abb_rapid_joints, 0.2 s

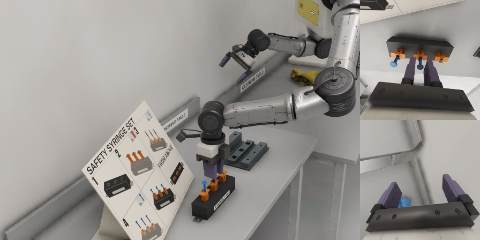R joints -28 17 -9 140 -3 -68 148, 314 -238 151, 67 0 -74, 58 -62 52, 94. L joints 35 54 -48 81 -118 79 -25, 504 454 109, 0 0 -100, -68 -73 0, 22. Torso joints 560. Base. Camera 682 1614 837, -7 -90 -43, -99 10 -5
T_ROB_R: MoveAbsJ [-28.4,17.2,-8.8,139.7,-2.6,-68.4,148.5], vmax, fine, tool0;
T_ROB_R: g_MoveTo 94.0;
T_ROB_L: MoveAbsJ [35.1,54.2,-48.2,81.1,-117.7,79.4,-24.9], vmax, fine, tool0;
T_ROB_L: g_MoveTo 22.2;
Set_torso [560.4];
Set_base [0.0,0.0,0.0];

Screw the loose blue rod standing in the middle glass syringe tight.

T_ROB_L: MoveAbsJ [35.0,54.1,-48.0,81.1,-117.8,79.6,-23.5], vmax, fine, tool0;
T_ROB_L: g_MoveTo 10.2;
Set_base [0.0,-0.1,0.0];
